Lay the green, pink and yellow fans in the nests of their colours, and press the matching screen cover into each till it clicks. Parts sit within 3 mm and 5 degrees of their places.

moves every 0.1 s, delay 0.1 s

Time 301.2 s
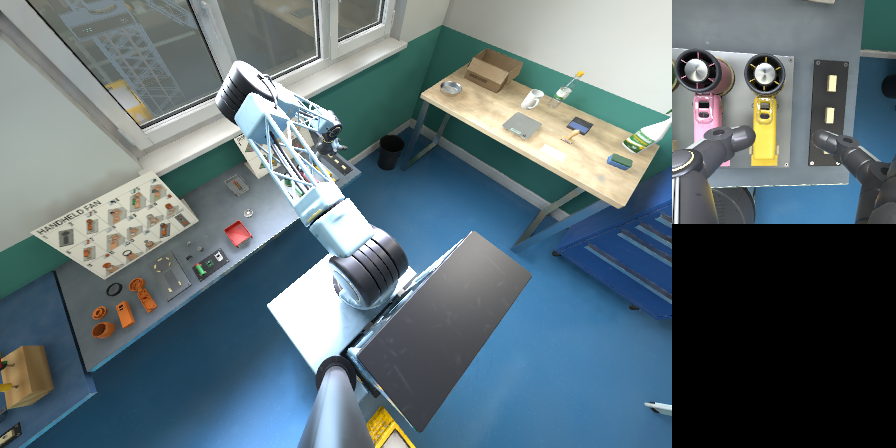C561 R493728476485595528575492566065t500455670i530625656m500543673r470624657e454585386

R519479479515498519500t500492501m500510502e535477512
R519480479515498519500e539483515
R517482483514498517500t500498500e541488517
R513485487512499515500
R508489491509499512500
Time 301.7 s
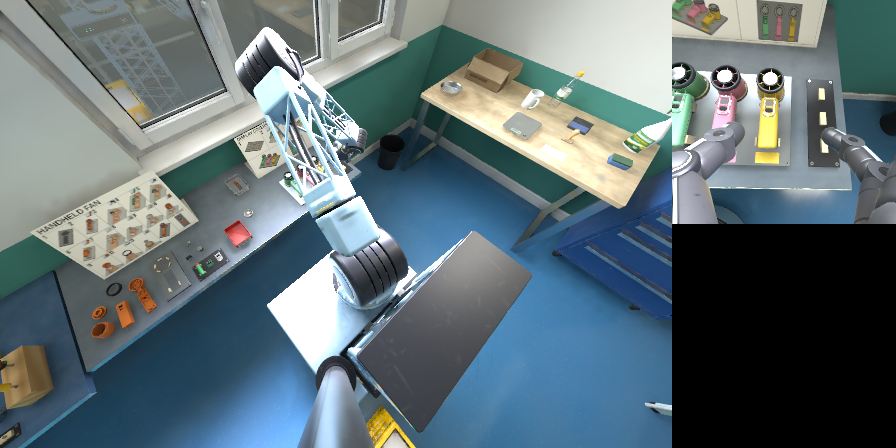C561 R501717467459577549575497566089t500442676i530625656m500554678r470624657e472573392

R504494495505499508500
hold
hold
R499500500
hold
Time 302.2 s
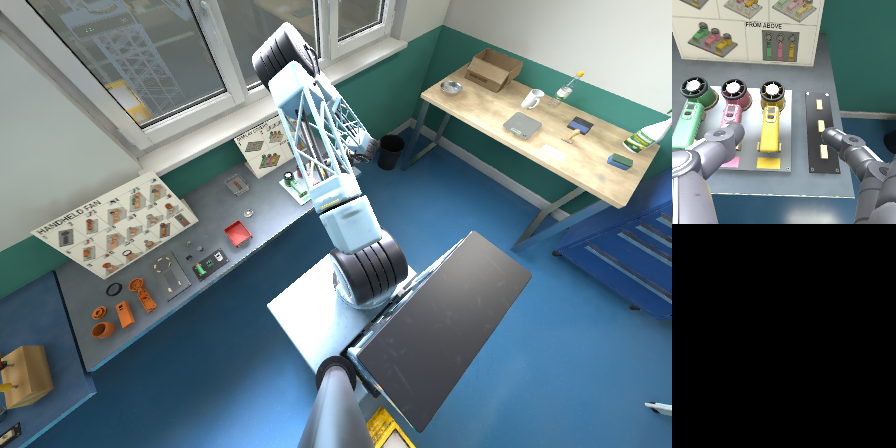C561 R503714465451567555575500567089t500442676i530625656m500555678r470624657e479573395

hold
hold
hold
hold
hold
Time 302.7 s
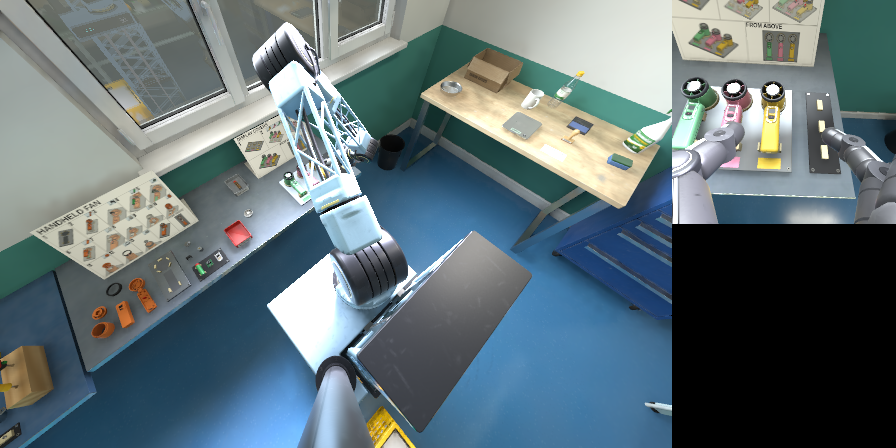C561 R503714465450567555574500567089t500442676i530625656m500555678r470624657e479573395

hold
hold
hold
hold
hold
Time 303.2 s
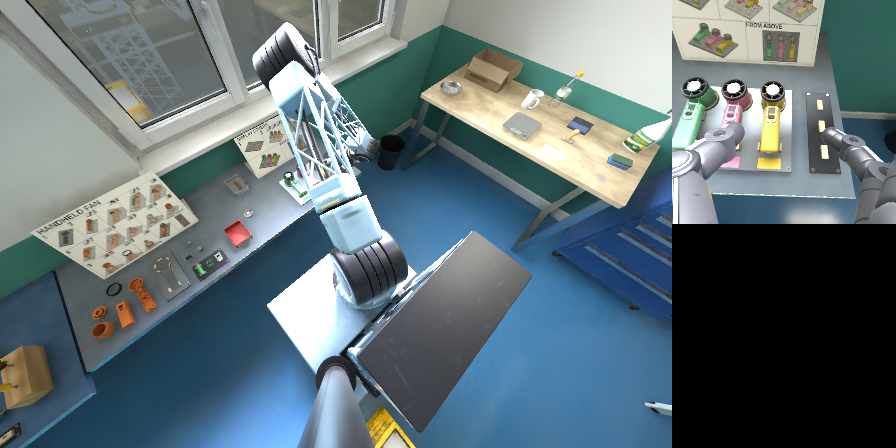C561 R503714465450567555574500567089t500442676i530625656m500555678r470624657e479573395

done
